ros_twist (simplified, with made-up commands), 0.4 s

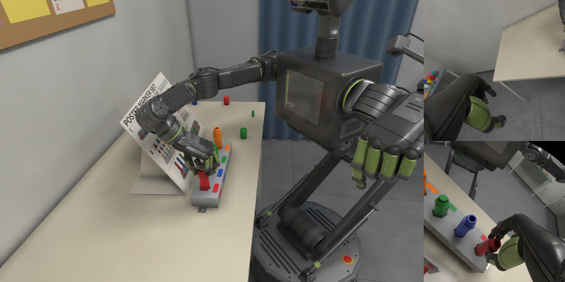R 482 36 107, 0 0 -100, -89 45 0, 22, tips 15 27 124, 24 65 126, 6 64 125, -10 40 66, -21 39 59. L 340 430 301, 0 0 -100, -100 9 0, 27, tips 15 -17 125, 15 -75 125, 6 -44 74, -10 -41 66, -21 -39 59. Base. Camera 700 627 599, -34 -78 -53, -89 44 -8

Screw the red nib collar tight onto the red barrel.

right_twist: {linear: {x: 0.000, y: 0.000, z: -0.001}, angular: {x: 0.00, y: 0.01, z: -0.58}}
right_gripper: {position: 0.006}
right_thumb: {thumb_x: 0.001, thumb_y: 0.018, thumb_z: -0.006}
right_index: {index_x: 0.000, index_y: -0.011, index_z: -0.004}
right_middle: {middle_x: -0.003, middle_y: -0.009, middle_z: -0.005}
right_ring: {ring_x: 0.000, ring_y: 0.000, ring_z: -0.007}
right_little: {little_x: 0.003, little_y: -0.001, little_z: -0.007}
left_twist: {linear: {x: 0.000, y: 0.001, z: 0.000}, angular: {x: 0.00, y: 0.00, z: 0.00}}
left_gripper: {position: 0.027}
left_thumb: {thumb_x: 0.000, thumb_y: 0.000, thumb_z: 0.000}
left_index: {index_x: 0.000, index_y: 0.000, index_z: 0.000}
left_middle: {middle_x: 0.000, middle_y: 0.000, middle_z: 0.000}
left_ring: {ring_x: 0.000, ring_y: 0.000, ring_z: 0.000}
left_little: {little_x: 0.000, little_y: 0.000, little_z: 0.000}
cmd_vel: {linear: {x: 0.000, y: 0.000}, angular: {z: 0.000}}
